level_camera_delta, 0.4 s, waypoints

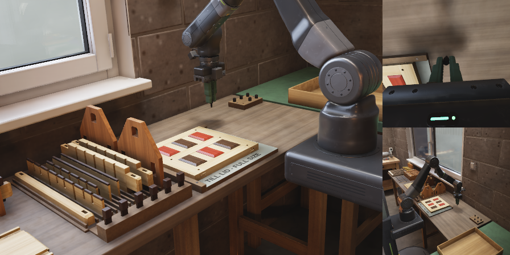R 42 460 1523, 0 100 0, 70 0 71, 11. Base. Camera 1359, -2 35 94, 100 6 0

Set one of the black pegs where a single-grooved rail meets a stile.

R413499384499500500489
